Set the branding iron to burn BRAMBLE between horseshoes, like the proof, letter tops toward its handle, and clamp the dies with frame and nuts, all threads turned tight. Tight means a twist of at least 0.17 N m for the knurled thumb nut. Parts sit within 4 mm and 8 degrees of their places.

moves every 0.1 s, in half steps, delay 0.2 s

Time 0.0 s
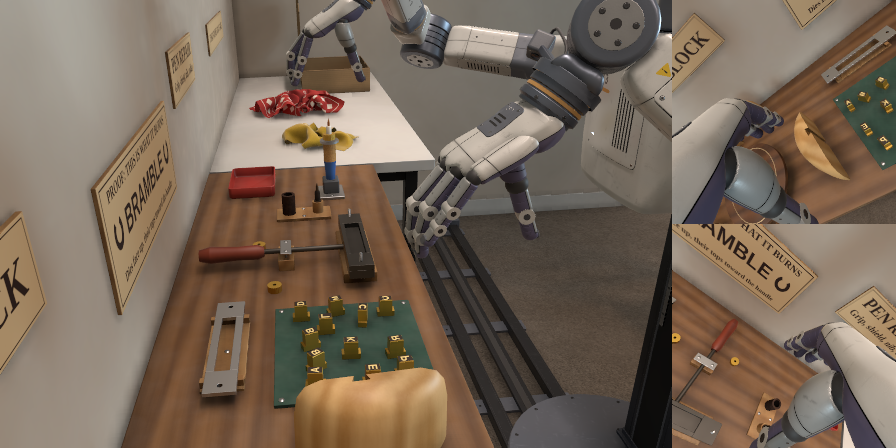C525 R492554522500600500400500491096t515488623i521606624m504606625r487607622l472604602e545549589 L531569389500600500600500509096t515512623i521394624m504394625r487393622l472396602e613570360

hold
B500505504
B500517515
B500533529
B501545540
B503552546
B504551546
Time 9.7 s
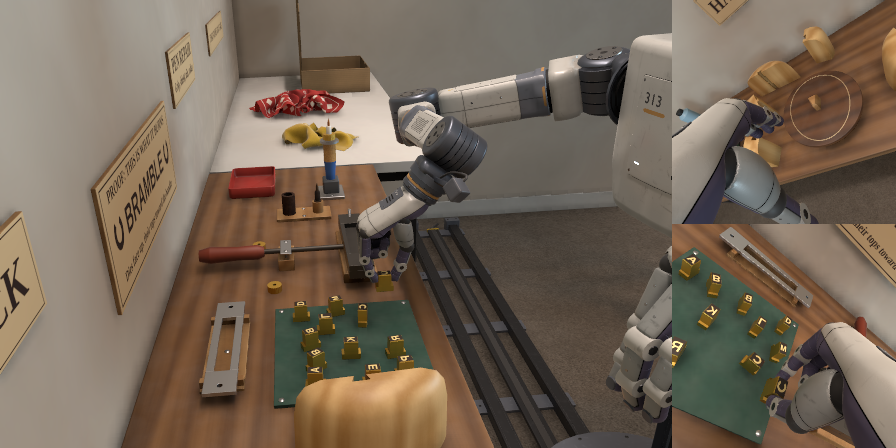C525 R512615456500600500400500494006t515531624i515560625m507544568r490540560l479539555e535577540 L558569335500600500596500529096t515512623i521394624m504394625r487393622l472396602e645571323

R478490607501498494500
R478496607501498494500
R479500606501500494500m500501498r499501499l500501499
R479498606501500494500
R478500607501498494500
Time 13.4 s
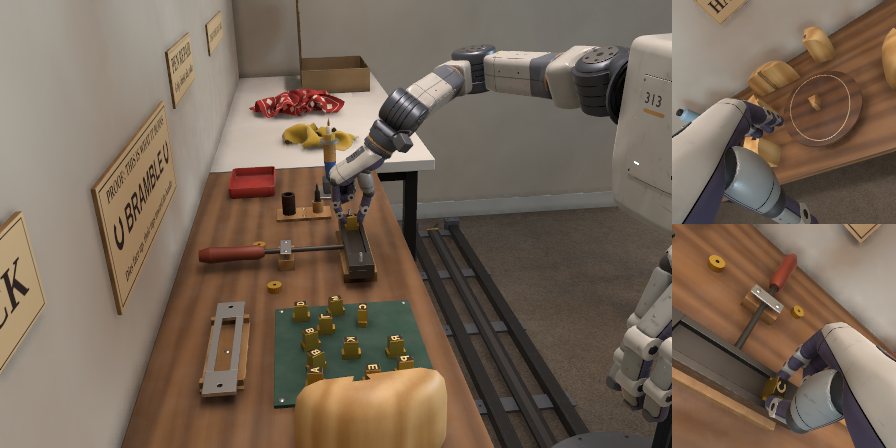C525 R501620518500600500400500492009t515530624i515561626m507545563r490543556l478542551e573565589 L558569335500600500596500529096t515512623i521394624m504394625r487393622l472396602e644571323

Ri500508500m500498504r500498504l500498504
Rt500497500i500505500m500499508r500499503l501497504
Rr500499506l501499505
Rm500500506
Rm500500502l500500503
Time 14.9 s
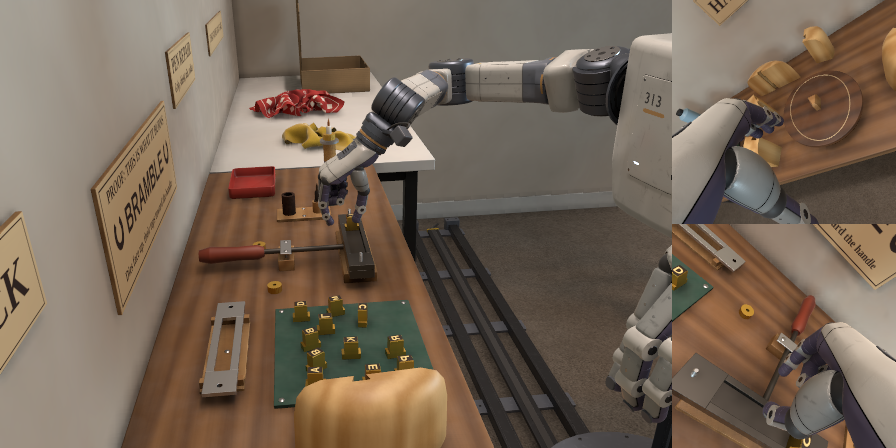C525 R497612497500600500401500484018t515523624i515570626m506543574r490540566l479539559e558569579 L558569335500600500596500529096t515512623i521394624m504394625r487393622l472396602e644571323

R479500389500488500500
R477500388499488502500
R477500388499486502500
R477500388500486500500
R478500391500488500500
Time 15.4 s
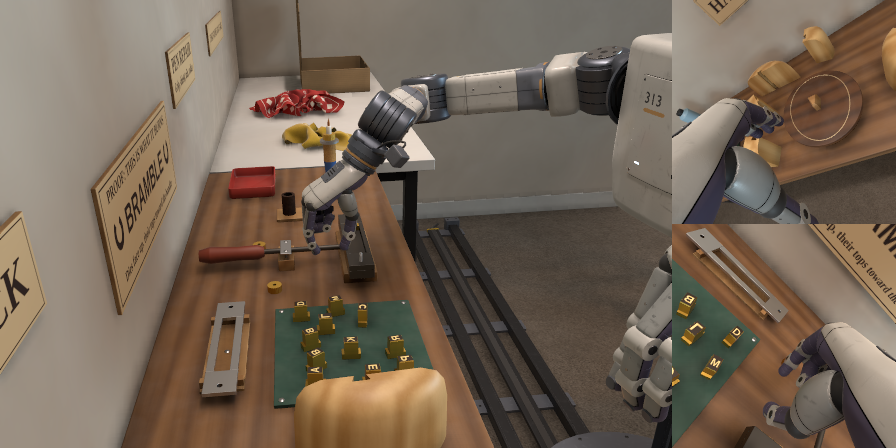C525 R491612469500600500403500474018t515523624i515570626m506543574r490540566l479539559e541573557 L558569336500600500596500529096t515512623i521394624m504394625r487393622l472396602e645570323

R477500388499488502500
R479506394499488502500
R482514402499488502500
R486526421500492500500
R491534451500494500500
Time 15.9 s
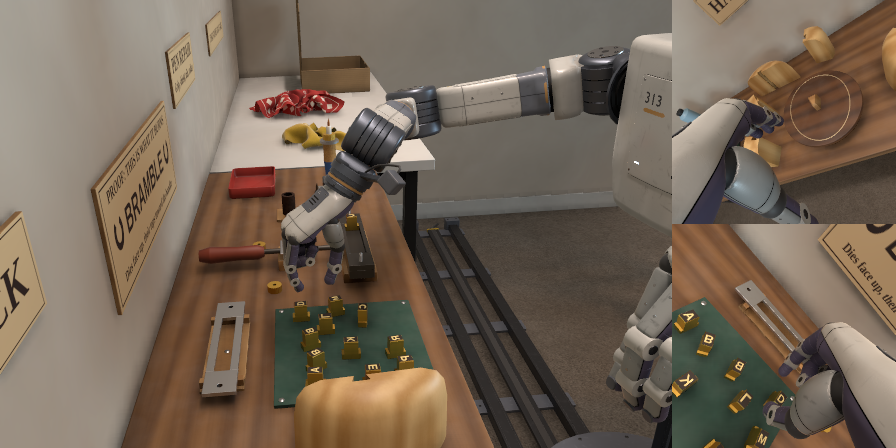C525 R486613442500600500407500464018t515523624i515570626m506543574r490540566l479539559e532574533 L558569335500600500596500529096t515512623i521394624m504394625r487393622l472396602e645570323

R495530478
R498518495
hold
hold
hold
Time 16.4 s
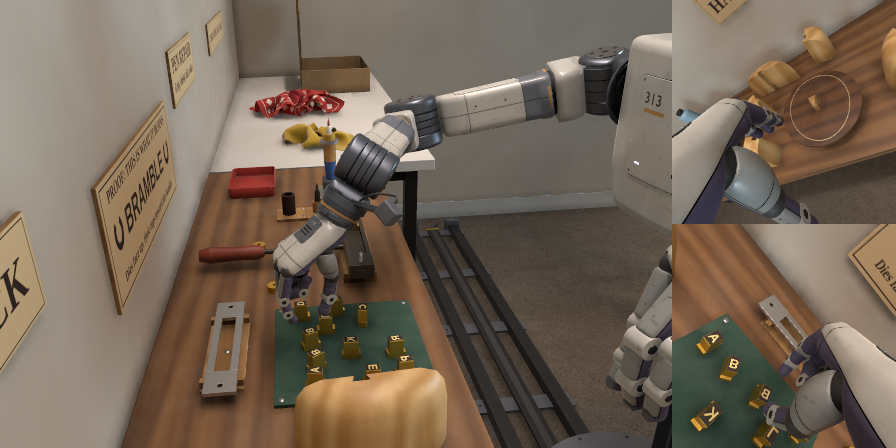C525 R484619433500600500408501460018t515523624i515570626m506543574r490540566l479539559e531576522 L558569336500600500596500529096t515512623i521394624m504394625r487393622l472396602e645570323

R500518500
R502536501
R502546501
R500538500
R500524500
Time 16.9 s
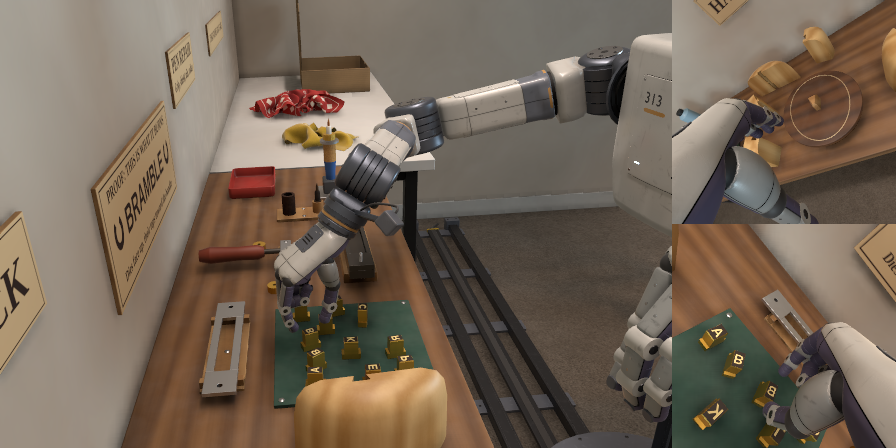C525 R484623433500600500408501460018t515523624i515570626m506543574r490540566l479539559e532578522 L558569336500600500596500529096t515512623i521394624m504394625r487393622l472396602e645570323

hold
hold
Rt500505500i500493500
hold
Ri500493499
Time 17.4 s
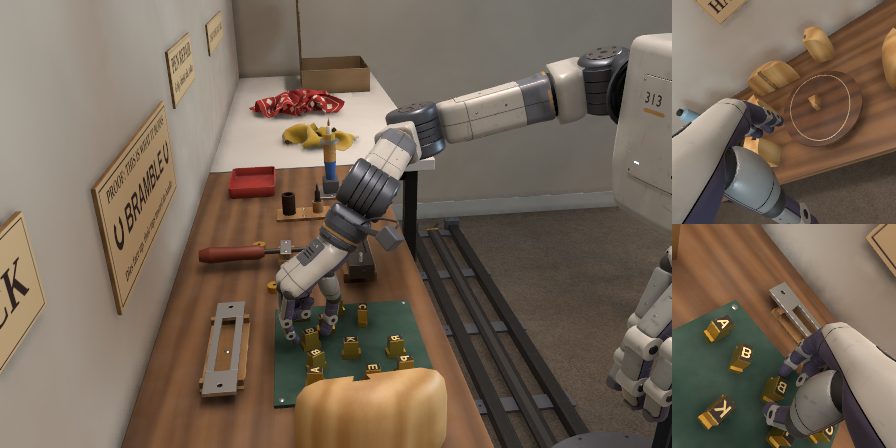C525 R484628433500600500408500460018t515523624i515570626m506543574r490540566l479539559e532580523 L558569336500600500596500529096t515512623i521394624m504394625r487393622l472396602e645570323

Rt500504500i501493499
Rt500504500i501494500
Rt500504500
Rt500503499i500497499
Rt501509497i501493496m500500498r500501498l500500498
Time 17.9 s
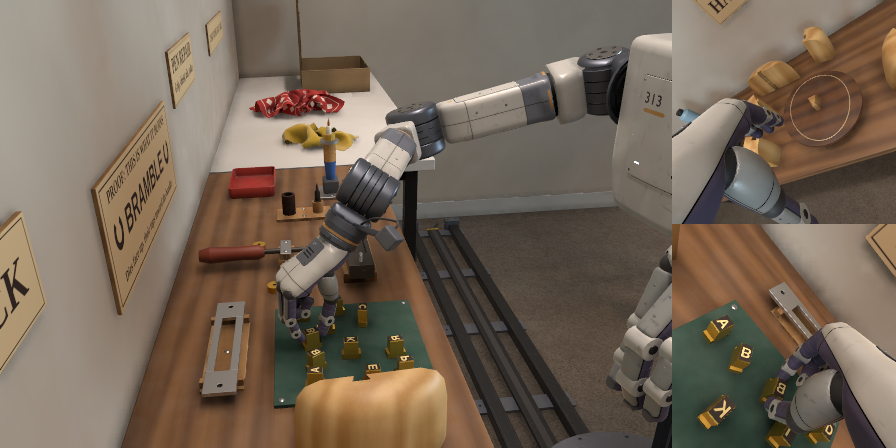C525 R484627433500600500408500460008t515529625i516561626m506543574r490540566l479539559e532580523 L558569336500600500596500529096t515512623i521394624m504394625r487393622l472396602e645570323

Rt501514496i502488495m500500497r500500497
Rt501514496m500500497l501500497
R500496500i502487496m500500497r500500497
R500478500m500500497r500500497l501501498
R501458503m500500497l500500498
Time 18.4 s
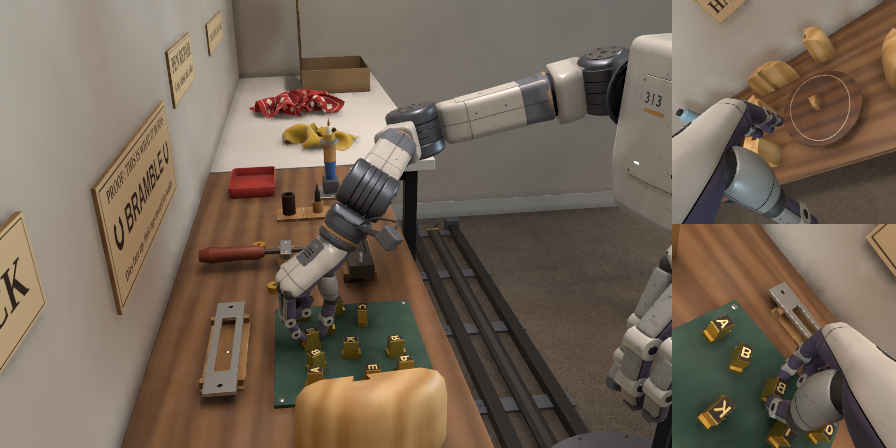C525 R484628433500600500408500460007t515530624i516560625m506544571r490540563l479539557e532580523 L558569335500600500596500529096t515512623i521394624m504394625r487393622l472396602e645570323

R502434510500502500500m500500497r500500497l500500498
R505422522
R511432555500506500500m500500497r500501497l500501498
R519456588501508498500e511488577
R523480607501510494500m500500497r500501498l500501498
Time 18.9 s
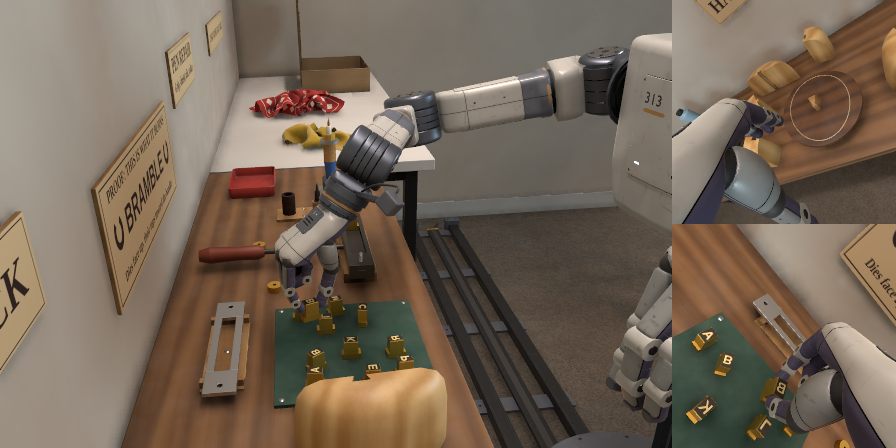C525 R485614436500600500408500461007t515530624i516560625m506544567r490540559l479540554e531575525 L558569335500600500596500529096t515512623i521394624m504394625r487393622l472396602e645570323

R523492614501512494500
R523498614503514495500
R524500613503514495500t502513496m500501498r499501499l500501499
R523500612503514495500
R522500614501514494500
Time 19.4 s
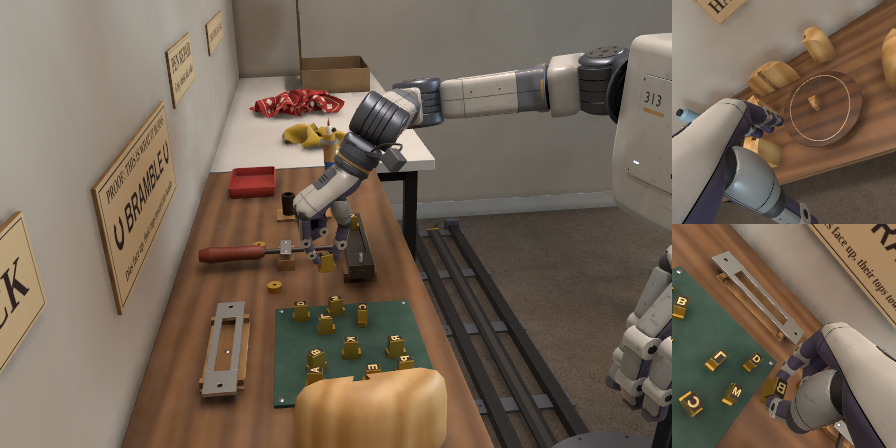C525 R490610463503600501404503471007t515530624i516560625m506544564r490541557l478541552e536573547 L558569336500600500596500529096t515512623i521394624m504394625r487393622l472396602e645570323

R522500614501514494500r500502499
R523500612501512494500
R524500613503512495500
R523500612503514495500
R522508605501514494500
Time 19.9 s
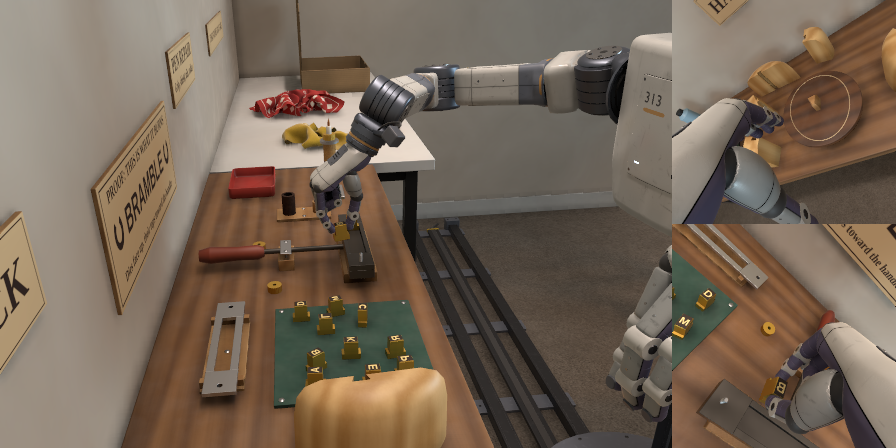C525 R496611491508600501402508482007t516531624i516560625m506545562r490543556l478542551e549570569 L558569336500600500596500529096t515512623i521394624m504394625r487393622l472396602e645570323

R519516592501510494500
R513526564502506496500
R506530537501504498500
R502524514
R500510504
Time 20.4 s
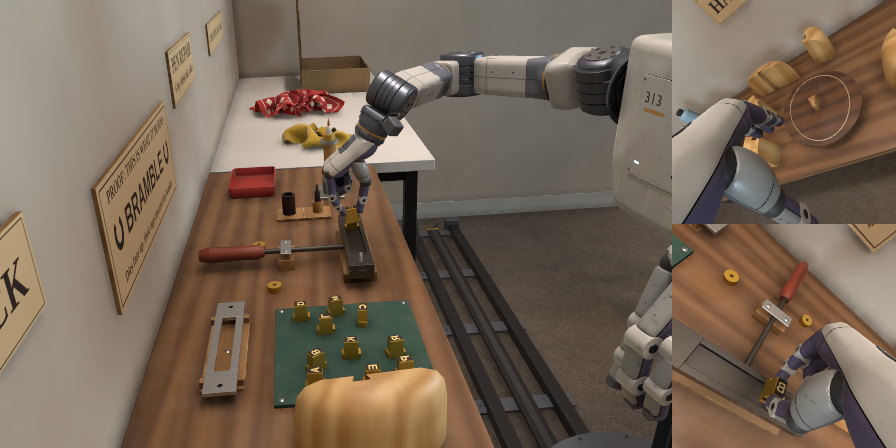C525 R501614512512599501401512491007t516531624i516560625m506545562r490543556l478542551e565566584 L558568336500600500596500529096t515512623i521394624m504394625r487393622l472396602e645570323

hold
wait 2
R500504500
R499508502500502500500
R499510502
R496508503
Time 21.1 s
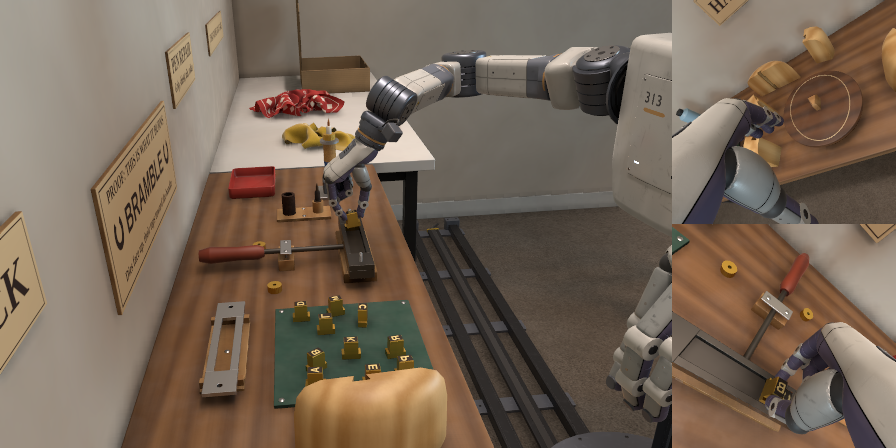C525 R501616514512599501401512492007t516531624i516560625m506545562r490543556l478542551e566566585 L558569336500600500596500529096t515512623i521394624m504394625r487393622l472396602e645570323

R496504503
R496502503
R499502502500500504500
R503506504500500509500
R507506504499500515500
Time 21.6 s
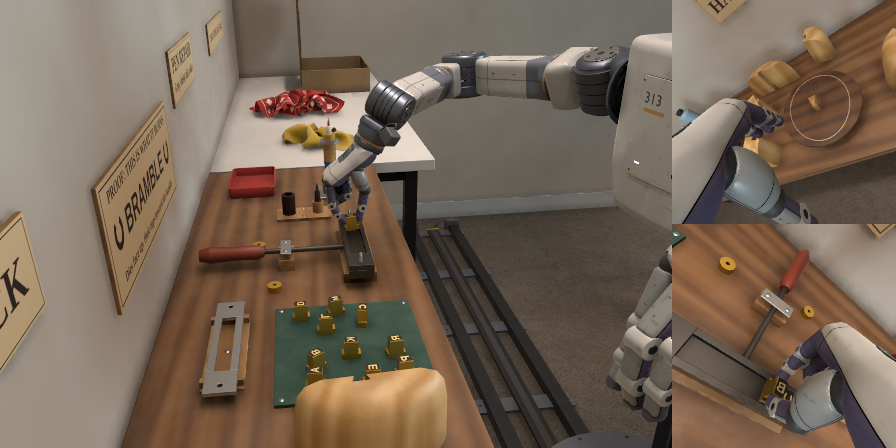C525 R500618514512599501401512492007t516531624i516560625m506545562r490543556l478542551e566567585 L558569336500600500596500529096t515512623i521394624m504394625r487393622l472396602e645570323

R507508504498500517500
R508506502499500515500
hold
hold
hold
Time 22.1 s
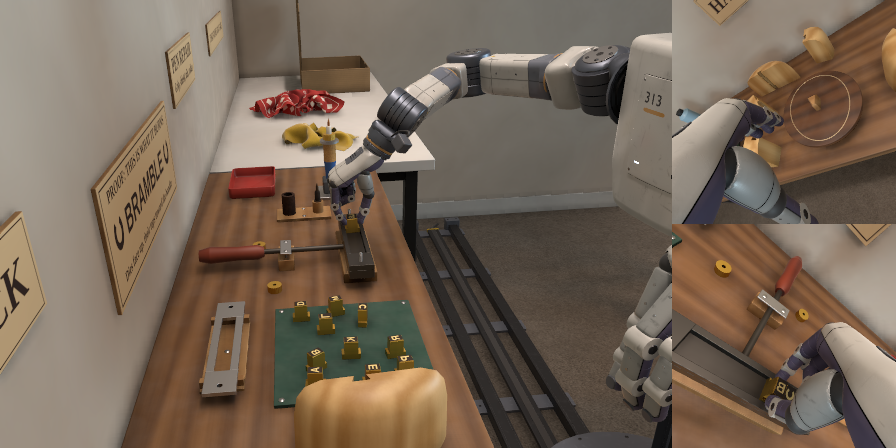C525 R501620515501600500400501492007t516530624i516560625m506545562r490543556l478542551e570566588 L558569336500600500596500529096t515512623i521394624m504394625r487393622l472396602e645570323

Rt501507498i501493498
R500500500t500501500i500499500
Rt500498500i500502500
Rt500496500i500504500
Rt500494500i500508500m500500502r500499502l500499501
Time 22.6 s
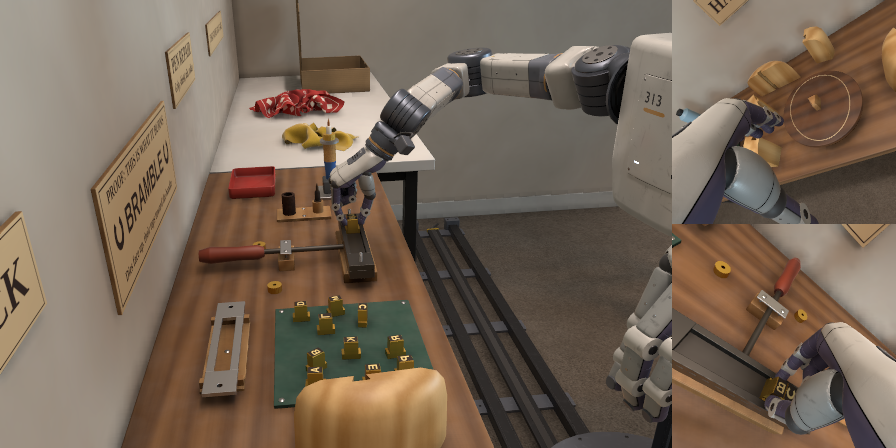C525 R501620515500600500400500493009t516529624i516561626m506545562r490543556l478542551e570566588 L558569336500600500596500529096t515512623i521394624m504394625r487393622l472396602e645570323

Rt499494500i499508500m500499505r500498504l500498504
Rt499497500i499505500m500500507r500496505l501497504
Rm500500506r500498506l501499505
R500490500m500500506r500500504
R500472500m500500502r500501503l500500503
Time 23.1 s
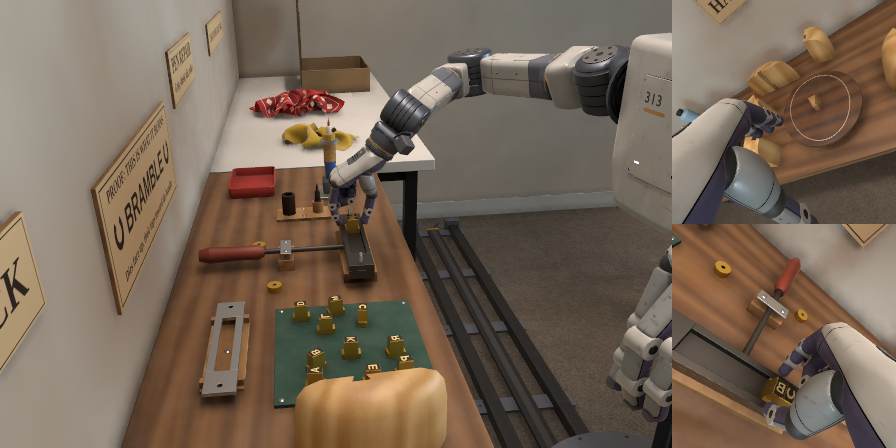C525 R501620515500600500400500493019t515523624i515570625m506544568r490540560l478539555e570566588 L558569336500600500596500529096t515512623i521394624m504394625r487393622l472396602e645570323

R502458483m500500502r500500502
R508462448500498500500m500500502r500500502l500500502
R513474415500496500500r500500502
R514488395500496500500
R515496389500496500500m500500501e423524430
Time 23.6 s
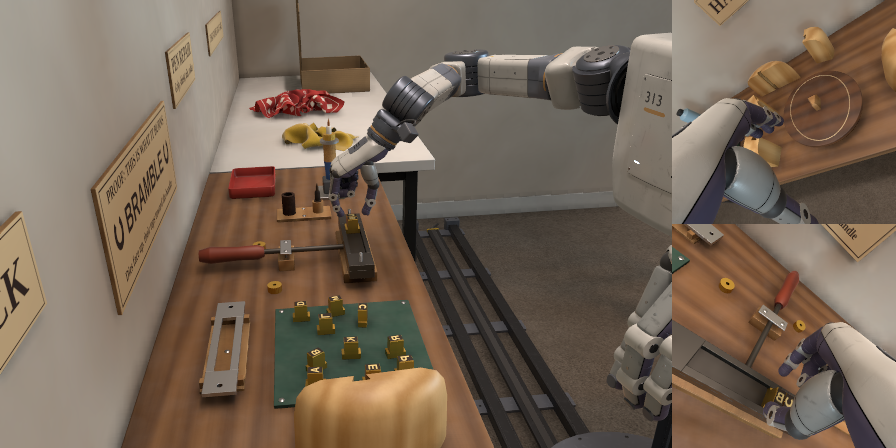C525 R503613509500600500400500492019t515523624i515570625m506544573r490540565l478539559e567566586 L559568336500600500596500529096t515512623i521394624m504394625r487393622l472396602e645570323

R519500386500494500500e423520421
R519500386500494500500
R518500384500494500500
R517500385500494500500
R517500385500494500500
